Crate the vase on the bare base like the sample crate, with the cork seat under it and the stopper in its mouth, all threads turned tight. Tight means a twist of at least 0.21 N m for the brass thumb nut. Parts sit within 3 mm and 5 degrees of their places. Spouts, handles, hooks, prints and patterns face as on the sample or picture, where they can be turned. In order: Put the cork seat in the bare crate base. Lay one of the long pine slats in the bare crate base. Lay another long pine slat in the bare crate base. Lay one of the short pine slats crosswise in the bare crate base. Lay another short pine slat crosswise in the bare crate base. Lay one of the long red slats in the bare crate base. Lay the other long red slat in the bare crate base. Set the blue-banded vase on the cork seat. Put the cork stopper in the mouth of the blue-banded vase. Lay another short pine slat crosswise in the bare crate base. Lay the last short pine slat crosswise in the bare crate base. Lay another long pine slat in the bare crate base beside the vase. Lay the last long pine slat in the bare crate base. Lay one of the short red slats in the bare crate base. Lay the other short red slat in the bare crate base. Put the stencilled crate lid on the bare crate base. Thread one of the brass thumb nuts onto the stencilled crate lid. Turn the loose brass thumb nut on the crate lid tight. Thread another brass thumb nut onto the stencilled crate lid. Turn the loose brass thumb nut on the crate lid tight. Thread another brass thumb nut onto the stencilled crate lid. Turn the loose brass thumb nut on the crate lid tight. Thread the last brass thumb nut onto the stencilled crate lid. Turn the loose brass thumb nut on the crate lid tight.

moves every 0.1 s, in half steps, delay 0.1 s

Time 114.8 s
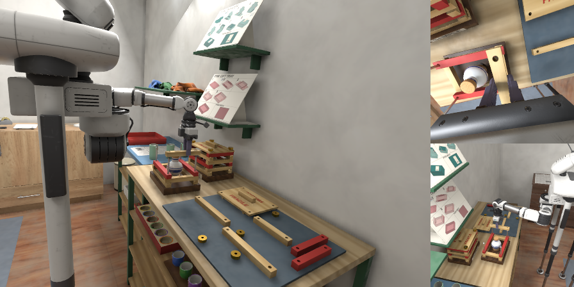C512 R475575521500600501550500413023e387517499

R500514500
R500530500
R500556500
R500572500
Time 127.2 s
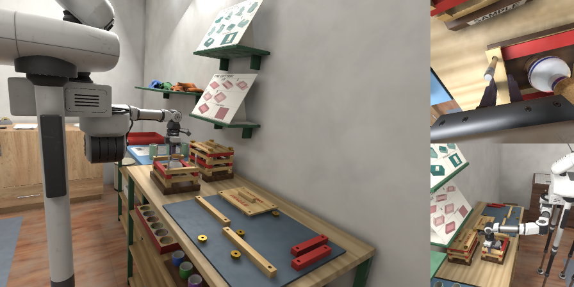C512 R451596565500600500548500412023e385534502

hold
hold
hold
hold
hold
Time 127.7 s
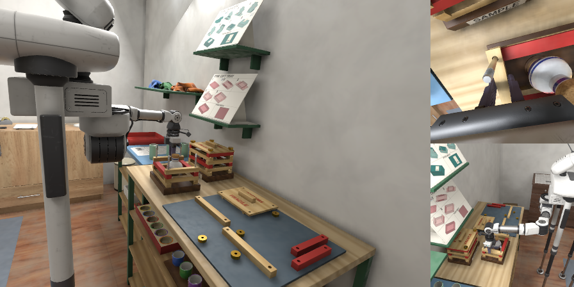C512 R451596565500600500548500412033e385534502

hold
hold
R500484500
R502466499
R506442493
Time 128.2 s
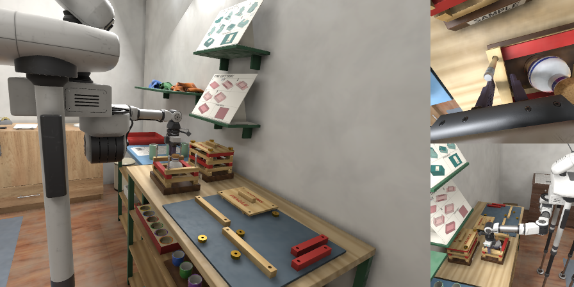C512 R451593565500600500548500412034e385532502

R508432483500504500500
R510442478500506500500
R514466476500508500500
R518476470500508500500
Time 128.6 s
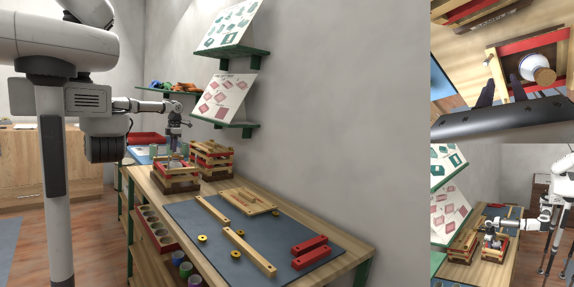C512 R452582562500600501546500411034e385527501

R520478465500510500500
R520482465500510500500
R522490462500510500500
R532496444500516500500
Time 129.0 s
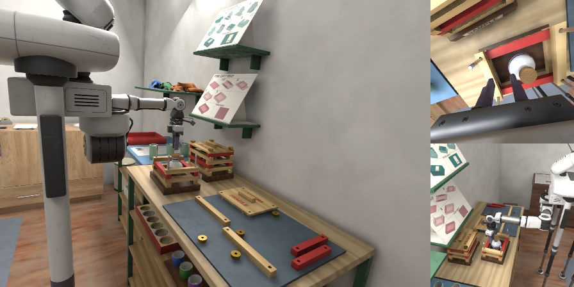C512 R456578555500600501539501408034e384524500

R545500423500522500500
R552502409500526500500
R554504404498526501500
R555508401498528501500
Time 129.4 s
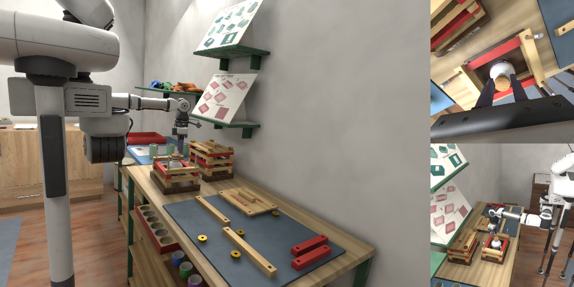C512 R466578539500600501524501403034e383523499

R555510401499528498500
R555512401499528498500
R556514403498526501500
R556516403498528501500
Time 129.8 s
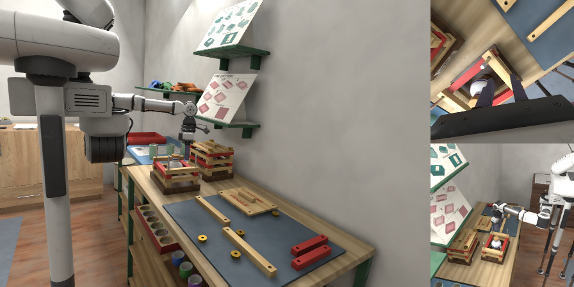C512 R477581518500600501505501400034e387522500

R556516403500528500500
R556514403499528498500
R556514403499526498500
R554516404498526501500
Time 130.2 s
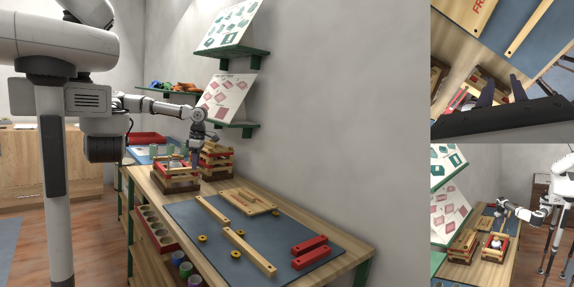C512 R489584498501600501485501401034e396522504

R554516404498528501500e579508520
R555516401500528500500
R556514403499526498500
R556514403499526498500
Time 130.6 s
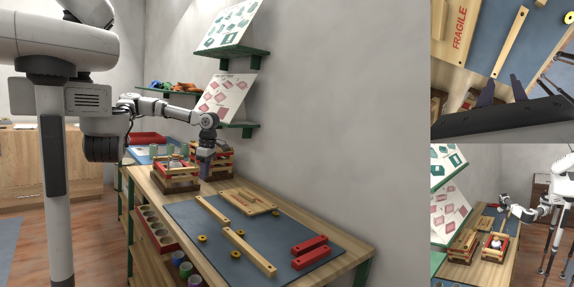C512 R500587477500600501465501406034e413522508

R554516404500528500500
R553516402500528500500
R556516403500528500500
R556514403497528499500
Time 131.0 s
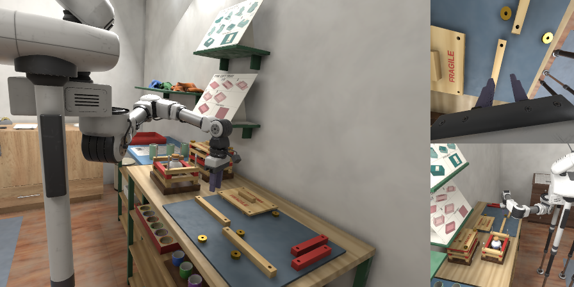C512 R511590457500600501448501415034e434522508

R556516403497526499500
R554516404500526500500
R556516403500528500500
R556516403500528500500
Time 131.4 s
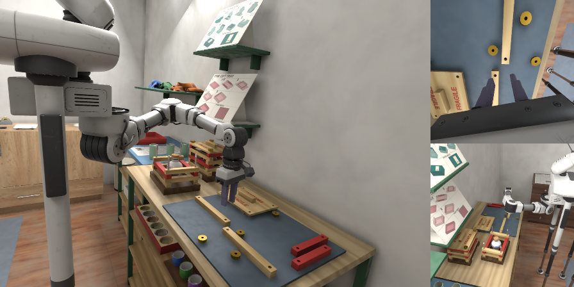C512 R523594437500600501432500427034e457524502

R554516404499526498500
R552524409499526498500
R547532418499524498500
R532536444500516500500
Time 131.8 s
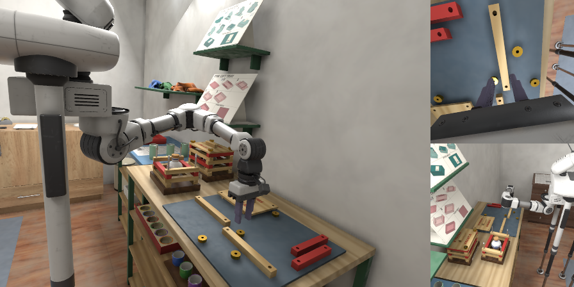C512 R534598417500600500419500441034e478527491

R516534473500508500500
R505520491
hold
hold
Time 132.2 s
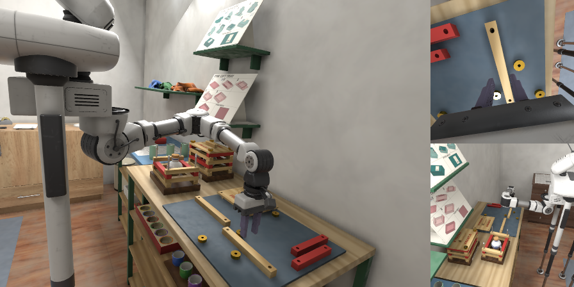C512 R537604412500600500416500446034e486531485

hold
R499510503
R499522503
R498538501
R499546498
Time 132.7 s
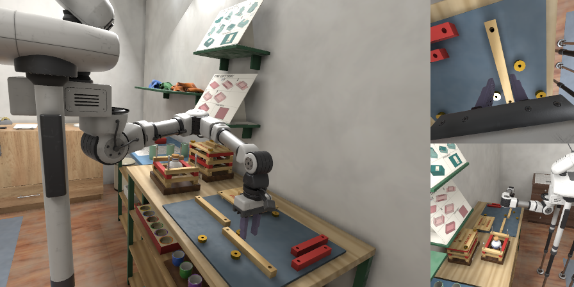C512 R537606412500600500416500446034e486532485

R500548500
R500542500
R500532500
R500524500499500498480
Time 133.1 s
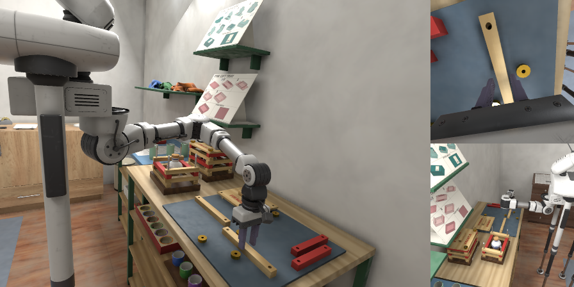C512 R537615412500600500416500446034e487536485

R500514500
hold
hold
R500500500
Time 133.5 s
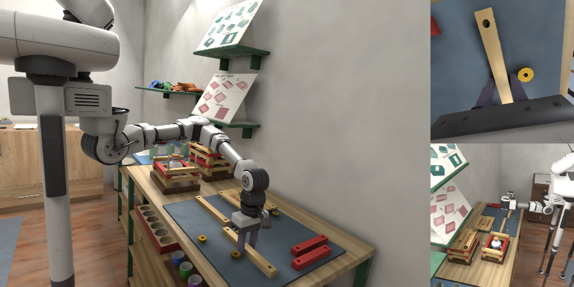C512 R537619412501600500416501446024e487538485

hold
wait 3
R500484500
R498466505e492488506
R491446524e476478519
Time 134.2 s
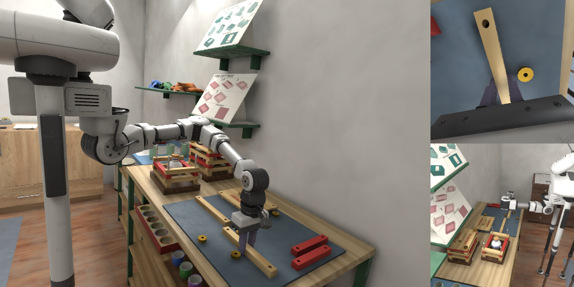C512 R537618412501600500416501446023e487538485

R478436545
R469438568
R461450585501502502500
R456458594
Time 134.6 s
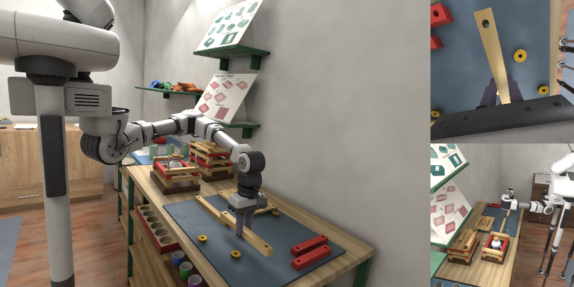C512 R533606420502600500416501446023e478532492

R456458594
R456456594500500500500
R456456594500502500500
R456458594
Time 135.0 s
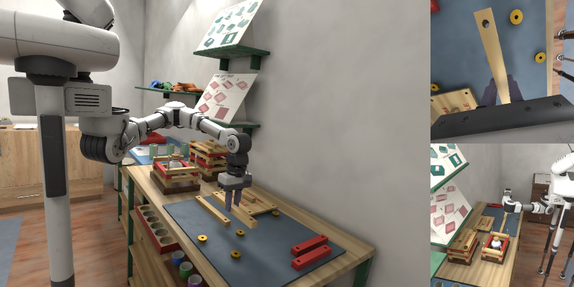C512 R523595442501600500416501446023e453526504

R458458593
R458458593
R458458593500502500500
R456458594
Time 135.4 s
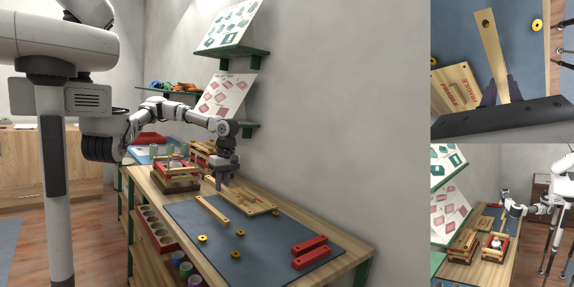C512 R514587462501600500415501447023e433523508

R457458596
R457456596501500502500
R458458593501502502500
R456460594
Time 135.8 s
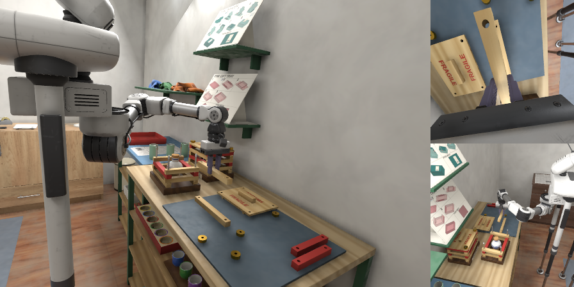C512 R506579479501600500415501448023e419522508

R455466596
R456472598
R456480598500502500500
R454486599
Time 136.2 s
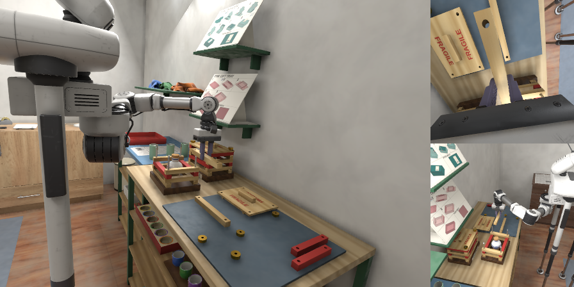C512 R497571499501600499414500449023e406522507

R453490602
R453492602
R453492602502502499500
R453492602
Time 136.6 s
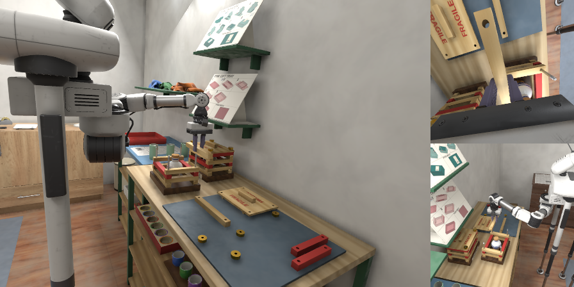C512 R487569520501600499414500450023e398524505

R454494599
R457502596501500502500
R460512588501502502500
R473524558
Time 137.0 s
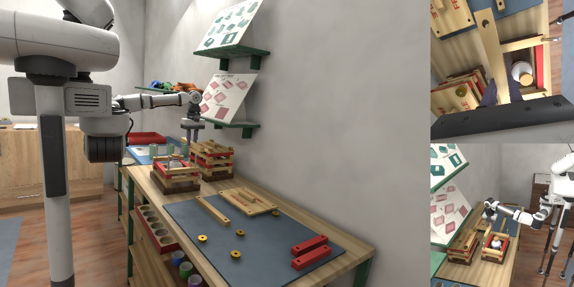C512 R476568543501600499413500451023e395527505

R487528530
R497520508
hold
R500500500
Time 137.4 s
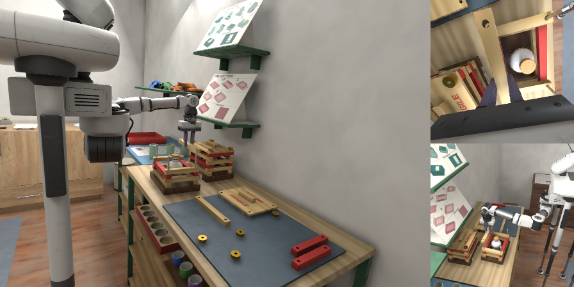C512 R474573549501600500413500451023e395529505

hold
hold
hold
R502502499
R502506499
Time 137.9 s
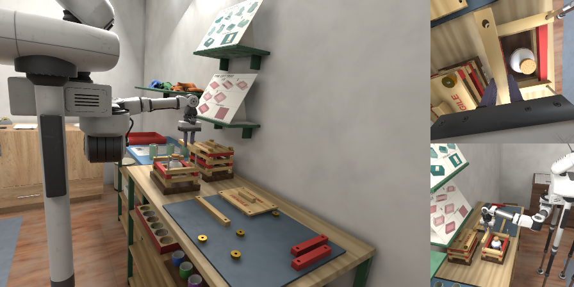C512 R474573549501600500413501451023e395529505

R500510500
R500512500
R500508500
hold
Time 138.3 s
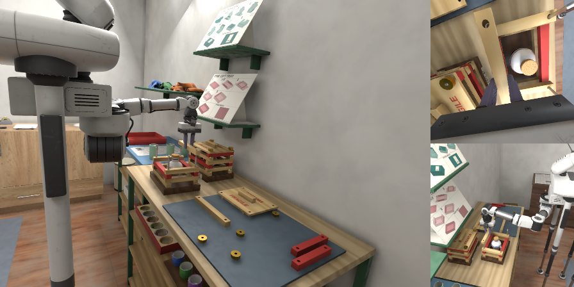C512 R474575549501600500413501451023e395530506

hold
R500518500
R500538500
R500562500
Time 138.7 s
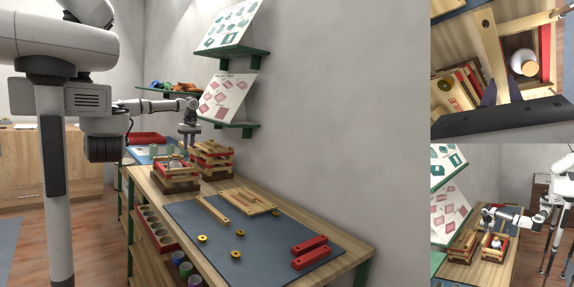C512 R474577549501600500413501451023e395530506

R500572500
R500570500
R500572500498500501510
R498554501
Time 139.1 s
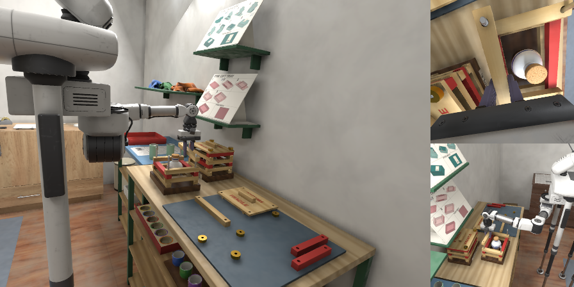C512 R474584549501600501413501451024e394535506

R502504504500500500500
hold
hold
R499500498500500500490
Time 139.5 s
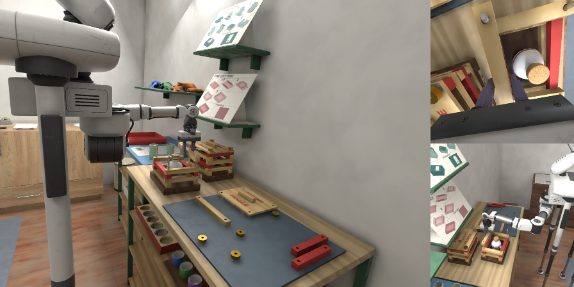C512 R474585550501600500413501451034e394535506

hold
hold
hold
hold
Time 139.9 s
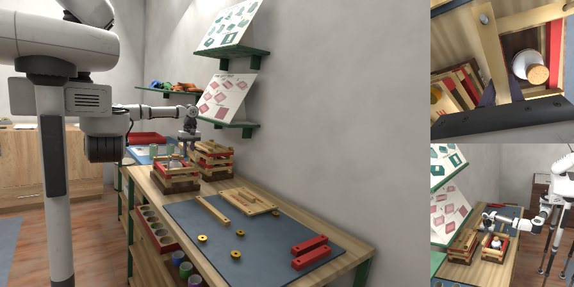C512 R474585549500600500413501451025e394535506

R503498501500500500490
R503496501503500501500
R503492501505500502500
R503486501508500503500
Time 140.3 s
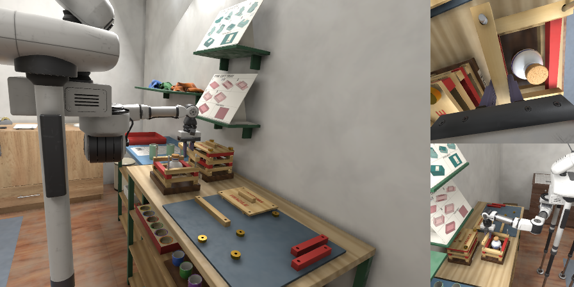C512 R474585549500600501413501451023e394534506

R503480501511500506500
R502476499511500506500
R502474499511500504500
hold
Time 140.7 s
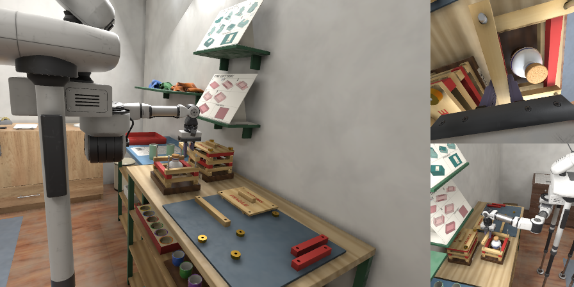C512 R474584549497600506412500452024e394533506

hold
hold
hold
hold
hold
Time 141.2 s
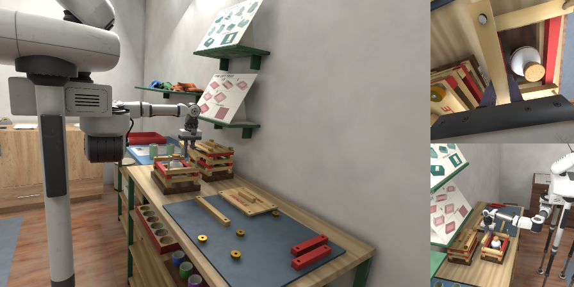C512 R474583549496600508413501452023e394531506

R500490500499500498500
R500490500497500497500
R499490498494500496500
R499490498491500495500
R499492498489500496500
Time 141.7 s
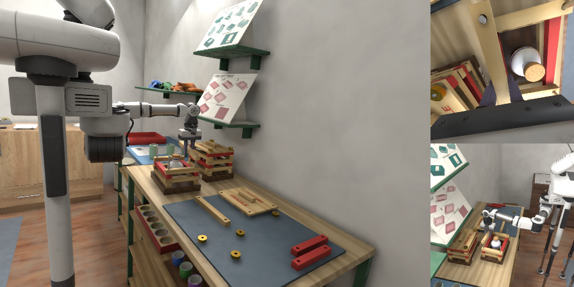C512 R474583549498600505413501451024e394532506

R499492498489500496500
R499492498491500495500
R497492499494500496500
R497492499495500498500
